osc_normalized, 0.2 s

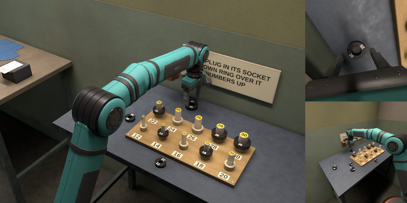R 893 -86 26, 0 0 -100, -97 23 0, 73. Camera -194 -516 830, 71 41 -58, 50 -86 0

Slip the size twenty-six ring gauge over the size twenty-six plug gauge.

[-0.008, -0.004, -0.034, 0.000, 0.000, 0.000, -0.33]
